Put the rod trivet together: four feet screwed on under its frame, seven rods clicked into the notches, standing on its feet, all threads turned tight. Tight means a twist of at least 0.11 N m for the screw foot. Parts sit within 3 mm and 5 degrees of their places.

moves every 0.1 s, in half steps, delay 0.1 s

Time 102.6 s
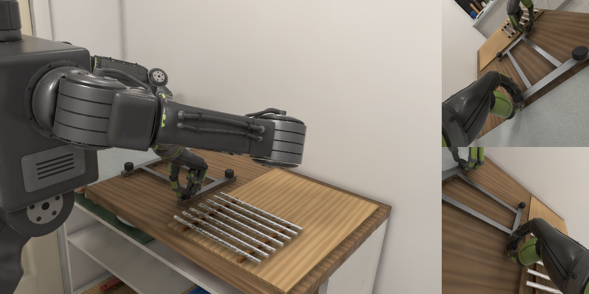C521 R481620484499600501580500560019t514530624i524563625m506564625r490543556l478541551e526562423 L467620555500600501435499576017t518468623i524436625m506436625r490457556l478458551e385554544

R499498494498528498500t504511497 L498496500500526500500
Lt493486495i498512496m501508497
Rt506512497
Lt492486495
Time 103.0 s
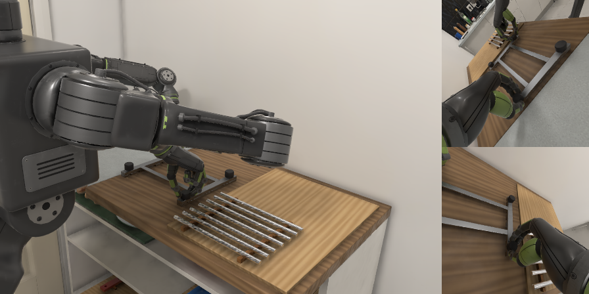C521 R481620484500600501591499542019t513529624i524562625m506564625r490543556l478541551e521565431 L467620555501600501451500587017t519468623i524435625m506436625r490457556l478458551e394555542

Rt505511497i499494498m500494498 Lt494488496i499510497m500507497
Rt502504499i499498499m500498499e501488504 Lt497495499i499504499m500503499
Rt500499500i500501500m500501500 Lt500501500i500499500m500499500
Rt500497500i500503500m500503500e503480505 Lt500503500i500497500m500497500
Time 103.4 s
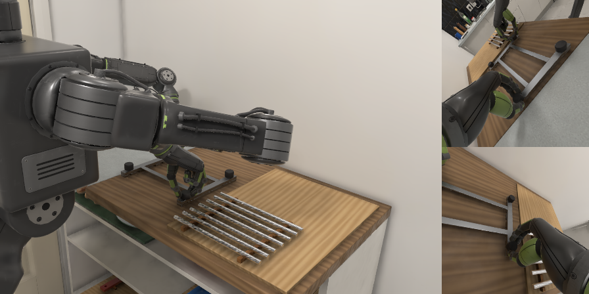C521 R481620484500600501591499542020t513529624i524563625m507564625r490543556l478541551e522564431 L467620555501600501451499587019t520469624i524435625m505436625r490457556l478458551e394555542

Rt500496500i500504500m500505500 L498496500500498502500t500505500i500496500m500496500
R498498498500476500500t501494500i499507500m500506500r500499504l500500502e513474488 L498498498500474502500t498506500i499496500m500495500r500500503l501502502
R498498498500448500500t501496500l500499503 L501498496500442500500t497505501m501496500r500501504l500501503
R500496498500432500500t502498500i500503500r500498507l501498506 L501496496500426498500t497503501i500499500r500502507l501503504
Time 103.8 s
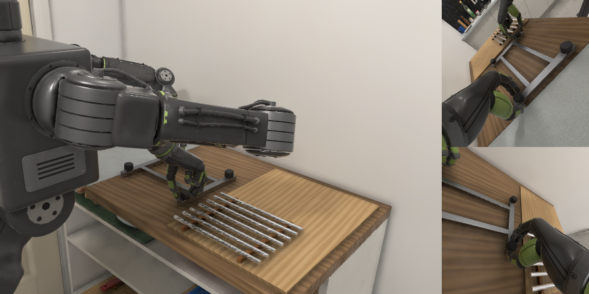C521 R481620484500600501585500553031t513523624i524569625m507570625r490542558l478541552e523560431 L467620555500600501439499580029t519474624i524429626m506430625r490458558l478459552e392555542

R498498498500428500500t501500501 L499496494500426498500t497502500l500501505e432480514
R500498498500428500500r499501503l500500503 L499496494500432500500t498501500r500499503
R500496498502430500500r500500502l500500502 L501496496500440500500r500500502l500499503
R502498498502452502500r500500502l500500502 L500498498498462498500r500500502l501500502
